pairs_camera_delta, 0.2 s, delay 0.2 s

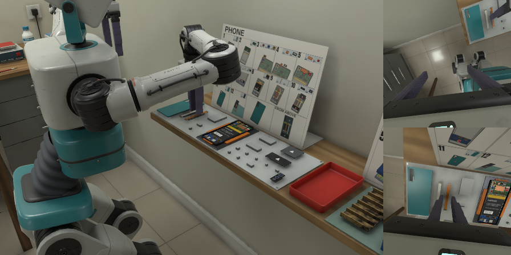R 16 -65 1257, 4 88 47, 60 35 -72, 25. L -284 -291 1313, 4 88 47, 45 40 -79, 128. Base. Camera 569, -4 -88 -47

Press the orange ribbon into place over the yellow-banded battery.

R: position x=+1 y=+11 z=+6 grip=-4 | L: position x=+0 y=+0 z=+0 | base forward=+0 left=+0 turn_left=+0.0
